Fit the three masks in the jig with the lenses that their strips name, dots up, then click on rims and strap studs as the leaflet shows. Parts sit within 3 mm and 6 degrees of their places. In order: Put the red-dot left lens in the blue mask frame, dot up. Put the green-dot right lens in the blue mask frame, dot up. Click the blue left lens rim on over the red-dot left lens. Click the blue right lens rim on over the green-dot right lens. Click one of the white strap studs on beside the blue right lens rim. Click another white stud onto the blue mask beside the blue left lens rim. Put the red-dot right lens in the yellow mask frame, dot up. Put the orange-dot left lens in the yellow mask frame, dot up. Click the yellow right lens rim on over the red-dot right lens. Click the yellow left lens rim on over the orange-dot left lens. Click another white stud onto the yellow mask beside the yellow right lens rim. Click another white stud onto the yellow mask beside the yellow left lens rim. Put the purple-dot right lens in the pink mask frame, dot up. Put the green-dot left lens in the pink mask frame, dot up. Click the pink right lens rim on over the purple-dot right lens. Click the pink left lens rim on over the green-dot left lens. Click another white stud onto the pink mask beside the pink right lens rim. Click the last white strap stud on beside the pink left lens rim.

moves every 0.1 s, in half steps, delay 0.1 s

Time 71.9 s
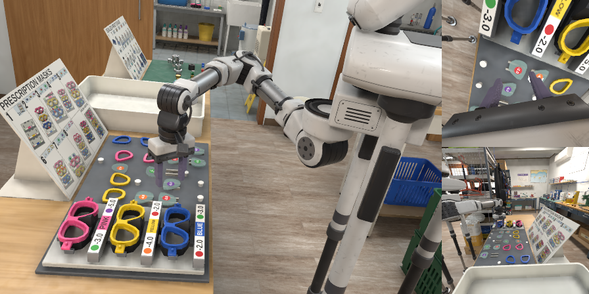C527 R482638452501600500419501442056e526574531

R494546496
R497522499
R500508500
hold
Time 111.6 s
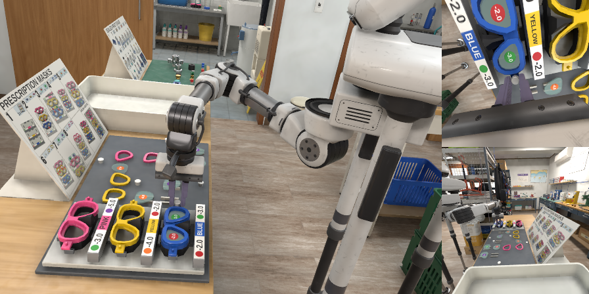C527 R490640435500600500400500496017e513582522

R499508498
R500496500
R500492500
hold
hold
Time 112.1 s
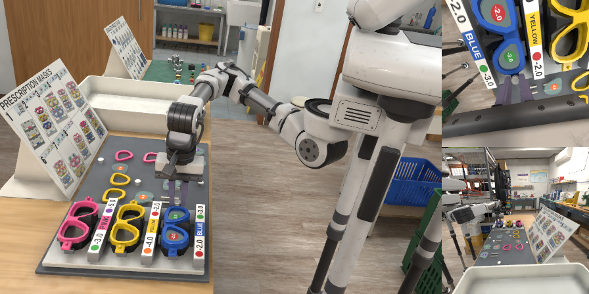C527 R490639435501600500400501496017e513582522

R500498500
hold
hold
R500498500
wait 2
R500504500
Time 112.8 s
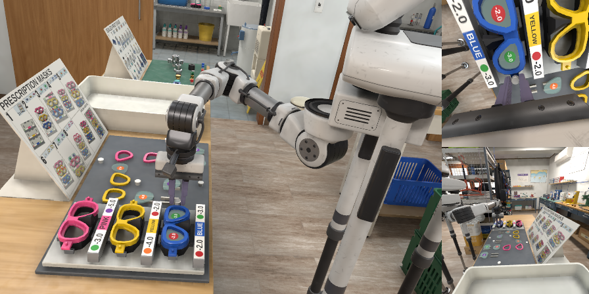C527 R490639435500600500400500496017e513582522

R503508501500500500510
R503508501500500500506
hold
hold
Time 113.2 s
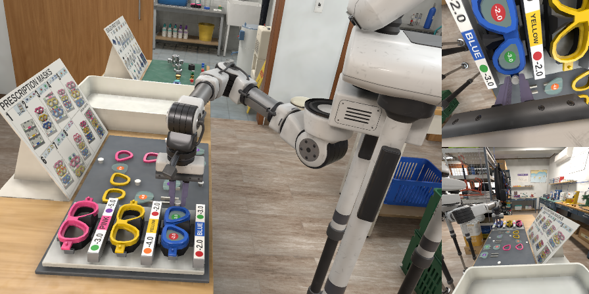C527 R490640435500600500400500496017e514582522

hold
hold
R500498500
R501482502
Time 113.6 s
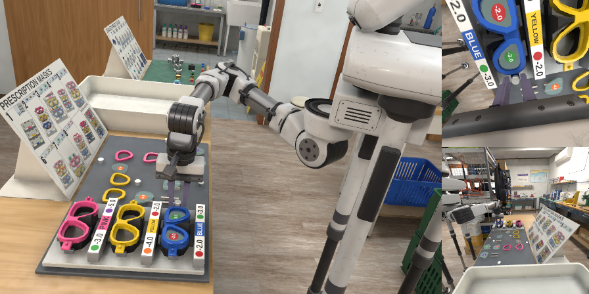C527 R490640435500600500400500496023e514582522

R503468509
R513464544
R526474580500500500503
R534496611e598526587
